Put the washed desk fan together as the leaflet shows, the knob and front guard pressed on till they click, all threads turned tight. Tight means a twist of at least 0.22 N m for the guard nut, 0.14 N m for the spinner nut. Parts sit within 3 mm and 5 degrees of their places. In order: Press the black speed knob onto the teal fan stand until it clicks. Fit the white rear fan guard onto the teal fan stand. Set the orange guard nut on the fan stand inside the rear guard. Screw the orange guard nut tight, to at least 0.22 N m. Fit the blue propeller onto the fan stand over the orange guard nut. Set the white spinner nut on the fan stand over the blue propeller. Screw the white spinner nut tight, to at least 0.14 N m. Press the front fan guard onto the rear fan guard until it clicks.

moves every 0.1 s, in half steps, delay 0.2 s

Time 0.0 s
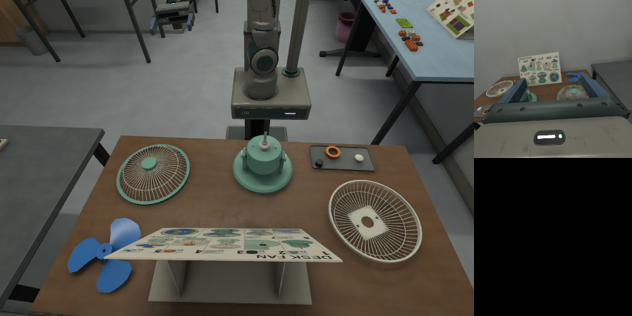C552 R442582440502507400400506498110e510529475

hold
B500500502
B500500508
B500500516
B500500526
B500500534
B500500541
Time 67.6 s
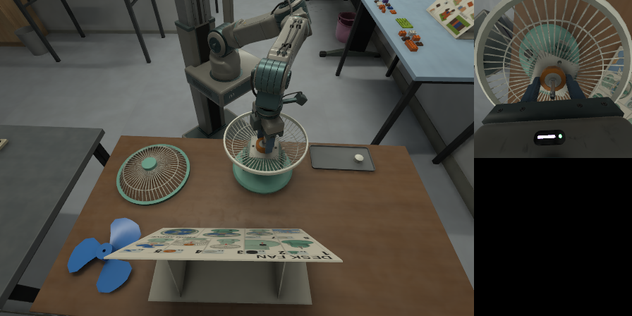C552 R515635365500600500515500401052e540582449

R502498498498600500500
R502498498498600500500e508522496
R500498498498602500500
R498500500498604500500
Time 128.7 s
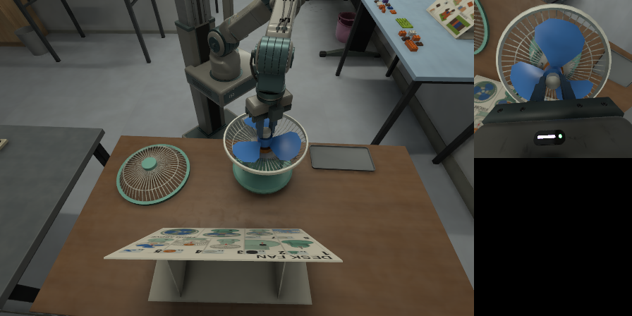C552 R515623365500600500596500527028e530567451

R500500500498604500500
R500500500498604500500
R500500500498604500500e518524493
R500498500498606502500
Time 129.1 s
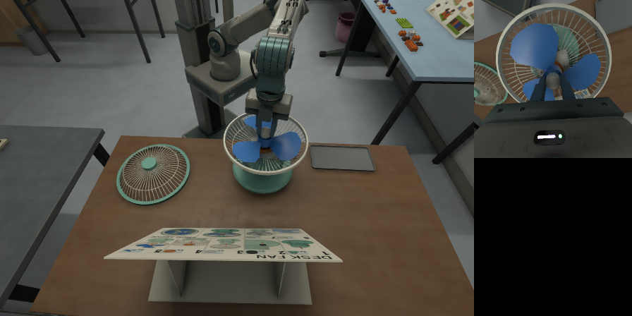C552 R515623365500600500588500453028e533572450

R500498500498606502500
R500498500498604500500e512522494
R500498500498604500500
R500498500498604500500
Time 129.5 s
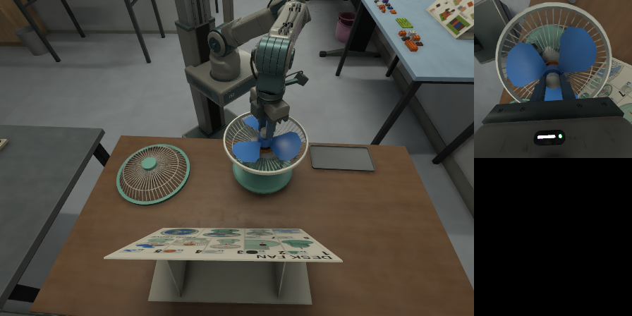C552 R515623365500600500532500405028e537577449

R500498500498606500500e512522494
R500498500498608500504
R500500500500608502504
R500500500500600500500e508520494
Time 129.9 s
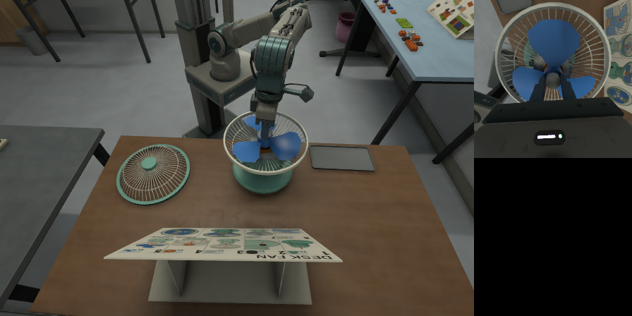C552 R515623365500600500459500409030e539581448

R498500500498564500504
R498500500500526500504
hold
hold
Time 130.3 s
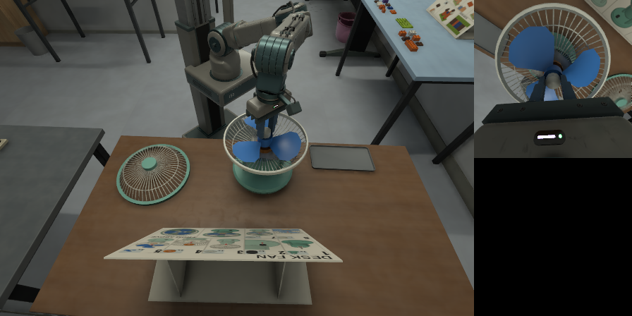C552 R515623365500600500417500445030e540583447

R500500500
hold
hold
R500500500500502500517
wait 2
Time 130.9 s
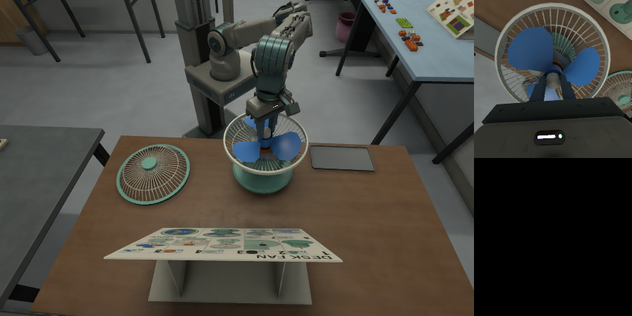C552 R515623365500600500416500445031e540583447

hold
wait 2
R496470498498502500500
R486442494494504502500e476460505
R449440482486514504500e470458501
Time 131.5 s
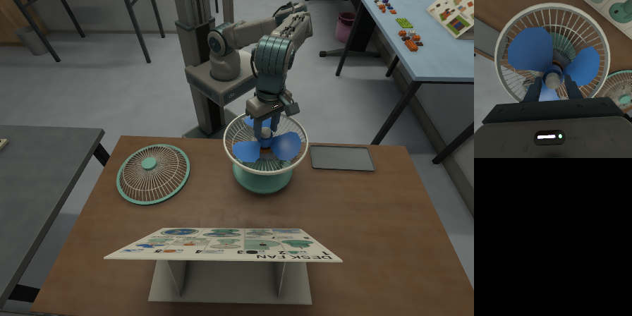C552 R515623365500600500416500446046e539583447

R415460471480522507528e474478493
R395482465476528507500e482494489
R387492471474528507500e488500490
R385500480472528507500e492502492
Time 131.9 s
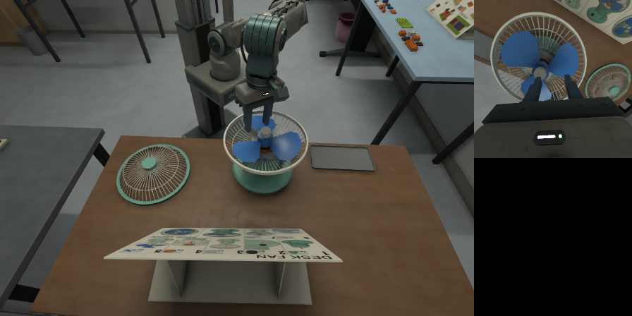C552 R503612360496599490410492457072e533577446

R385506486472526505500e496506492
R386514494472526505500
R386520500472526503500
R390526509470526503500
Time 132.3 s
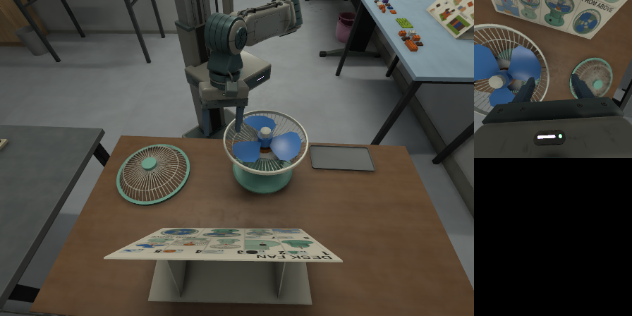C552 R479613356489595472404482478074e532578444

R392530517470526501500e500506496
R397536525470524499500e498508494
R399540531470524499500e494504494
R405546539470524497500e492500494
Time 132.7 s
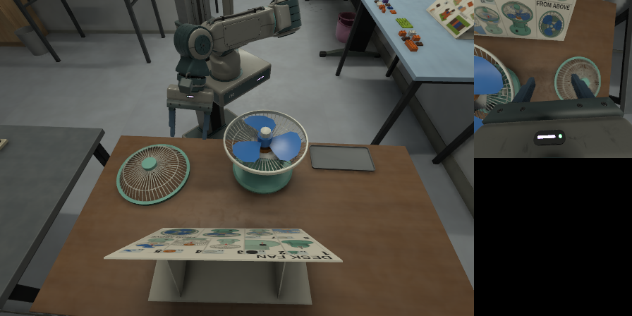C552 R456619358481588456402479501074e531578443

R413550543470524497500e490498492
R419556547470522495500e486500488
R425562548468520495500e479506483
R433570548468520493500e477520473
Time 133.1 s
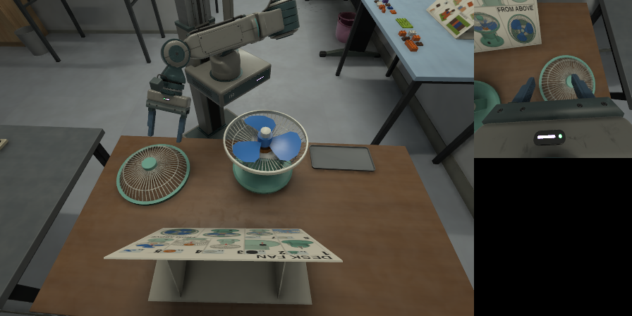C552 R436629366475577441404485521074e528578441

R443574542470518493500e477536463
R459566523476514495500e481544463
R474552505482510497500e485542468
R490530498490506496500
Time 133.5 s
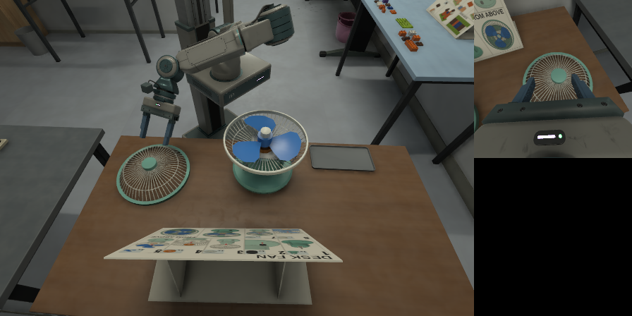C552 R422645376469563428407497537074e523584434

hold
R500500500498500500500
hold
R500500500500500500500
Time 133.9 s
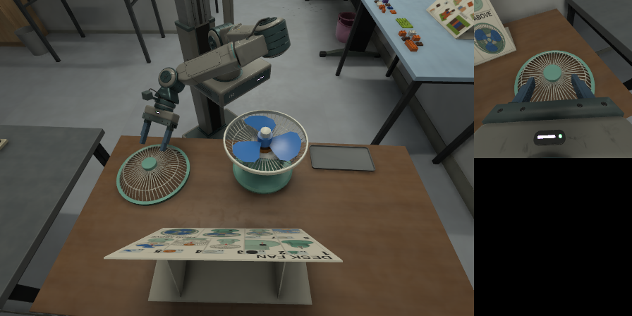C552 R421649375468560426408500540074e522588432

hold
hold
hold
R493510480
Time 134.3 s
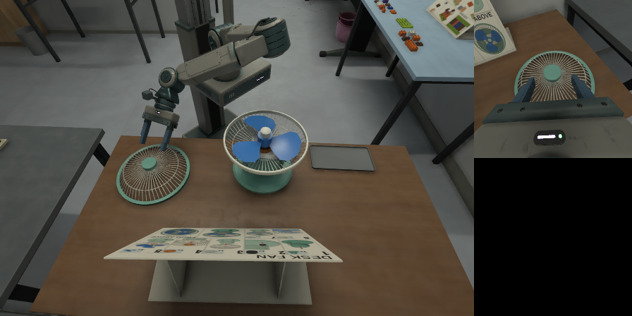C552 R421649375468560426408500540074e522588432

R489520462
R487526458
R487524468e487528482
R491524476
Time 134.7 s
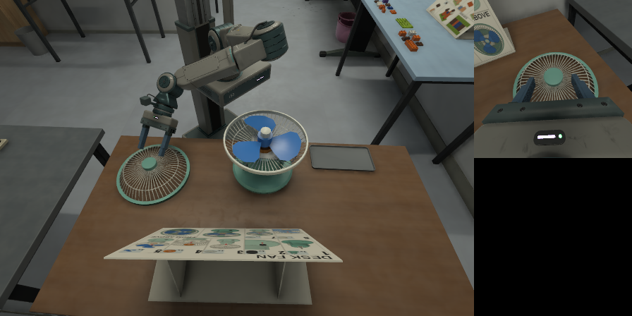C552 R419652369468560426408500540074e520590429

R493524482
R494522486
R496522488
R496514494
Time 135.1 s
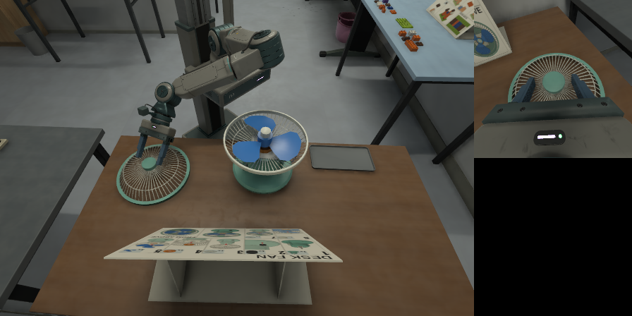C552 R417657365468560426408500540074e517595426

hold
R500500500
hold
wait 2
R500500500500500500460
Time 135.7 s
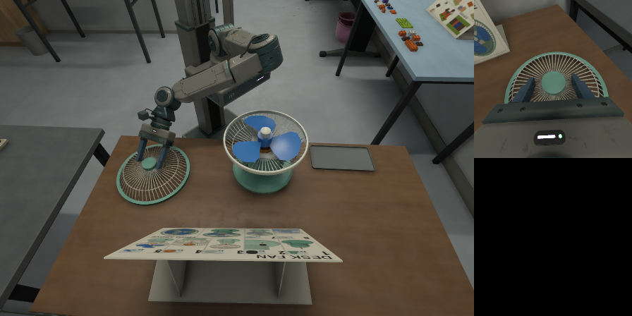C552 R417659364468559426408500540074e517596426

R500500500500500500460
R500500500500500500460
R500500500500500500490
R500500500500500500490
R500500500500500500490
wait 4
R500470500500496500500e498484504
R502436500500492500500e496460512
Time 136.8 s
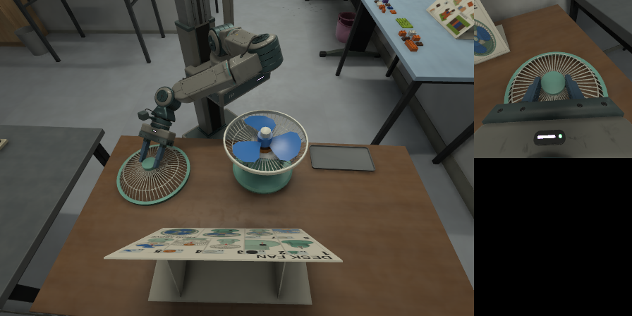C552 R417659364468559426408500540049e517597426

R506408500500486500500e491436520
R512398500500480500500e485426526
R518392501500478500500e485426530
R522390503500478500500e489430534
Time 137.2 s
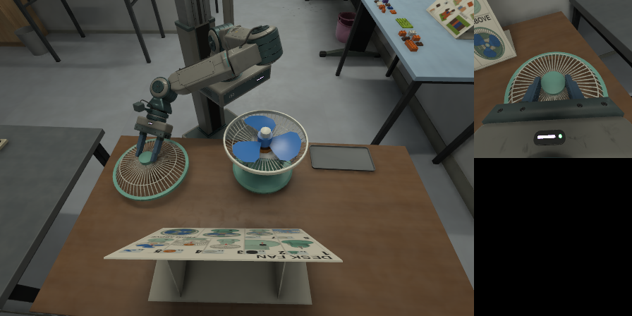C552 R418645364474560424406500533049e515585429

R532394503500476500500e495434538
R542398505498476500500e503440542
R556406510498476500500e513446548
R568414512500476500500e524450551
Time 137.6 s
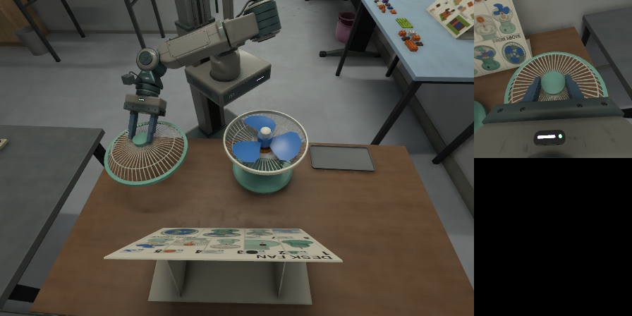C552 R423623365487560421401499516049e514571437

R580424514500478498500e532458555
R591436517500478498500e538466559
R599450519500476500500e544474561
R603458521500476500500e546480561
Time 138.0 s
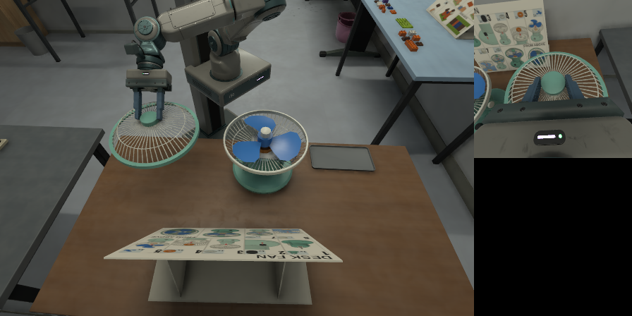C552 R438606368500560420400500500049e521562449

R607468521498476500500e550486560
R611478523500476500500e550492560
R611486523500476500500e548496559
R611490523500476500500e546500559
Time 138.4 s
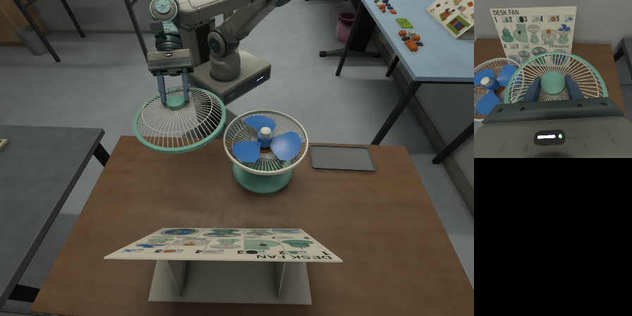C552 R463597373515560421402499481049e531559462

R611496523500476500500e546504557
R611502525500476500500e544508557
R611506525500478498500e542510555
R605510523500478498500e538510551
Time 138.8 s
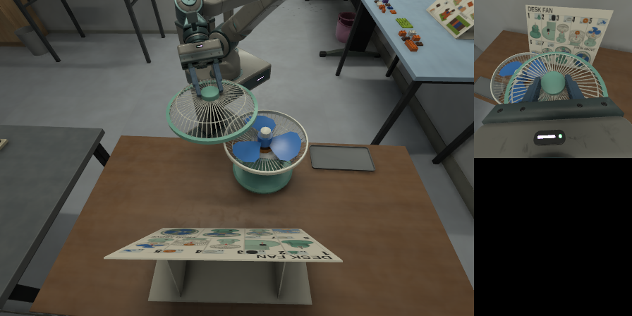C552 R483596377526560424406499466049e541560474

R583512517500482500500e527510539
R558514512500486500500e517508527
R530508507
R510502504
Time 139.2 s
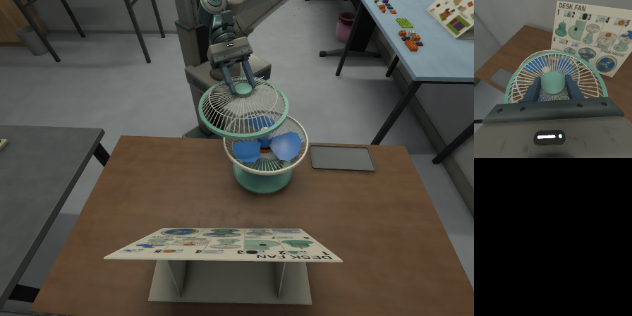C552 R503599382537560429411499454049e547562482

hold
hold
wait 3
R513502474
R528504447
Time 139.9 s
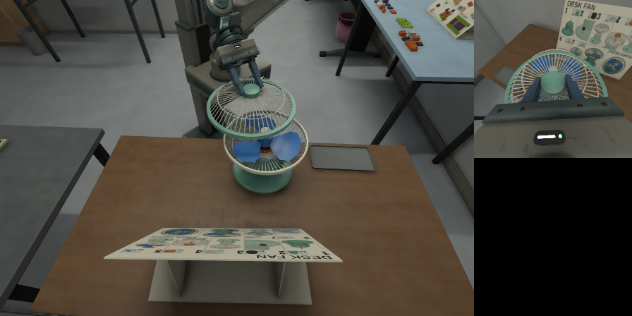C552 R505599382539560430412500452049e548563483

R538506431e503520464
R538504431e505524462
R532514439e503524466
R525528453e503522472
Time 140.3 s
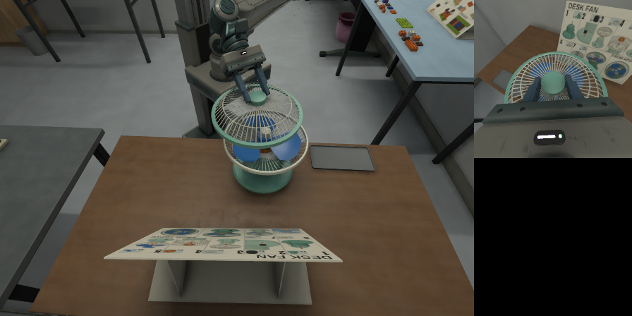C552 R511600372539560430412500452049e548566477

R513540476e507522480
R504546492e510518488
R498538502e506514494
R498526502
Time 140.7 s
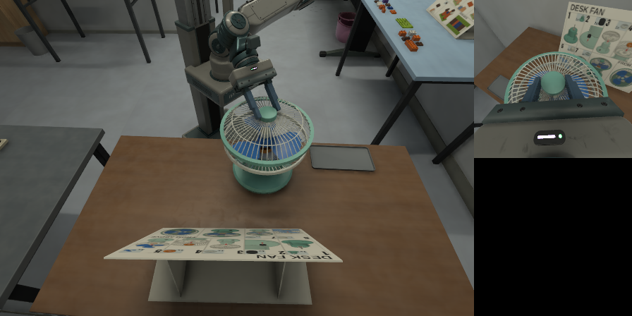C552 R516607363539560430412500452049e549570472

R500520502
R500516500
R500510500
hold
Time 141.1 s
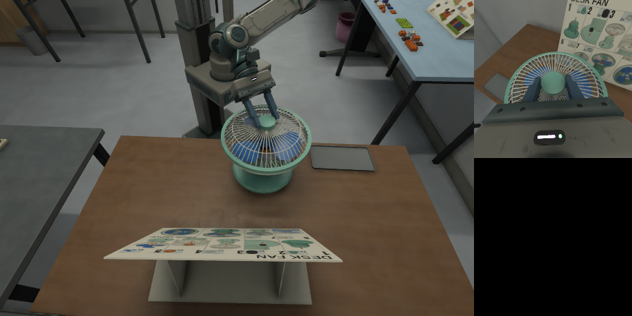C552 R516613364539560430412500452049e550572472

hold
hold
R500504500
R500508500
R500512500
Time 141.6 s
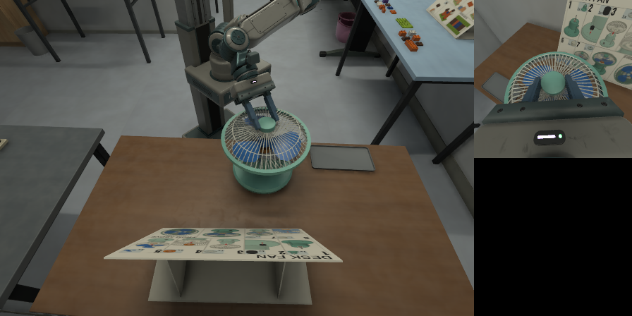C552 R516613363539560430412500452049e550572472

R500516500
R500522500
R500526500
hold
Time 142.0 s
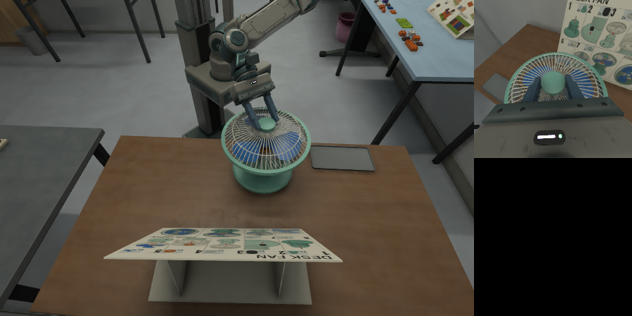C552 R516614363539558428412500452049e550572471

hold
R500518500e504510494
R500510500e502506494
R500502500e498500496
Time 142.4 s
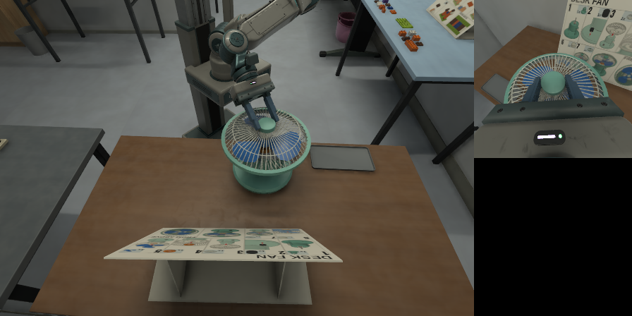C552 R516614364539557428412500452049e550572471

R500494500e498498498
R500492500e498498498
R500492500500498500500e498496498
Re496496500
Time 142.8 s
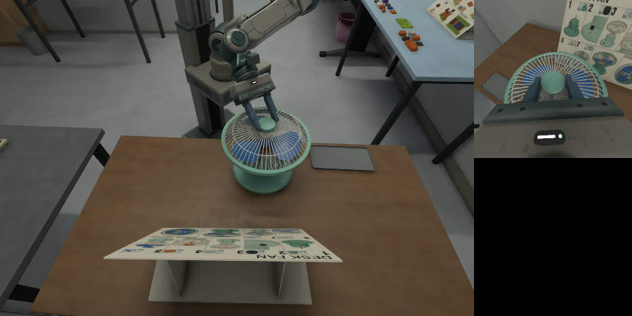C552 R516614363538560430412500452049e550573471

hold
R498492500
R498492500498498498519
hold
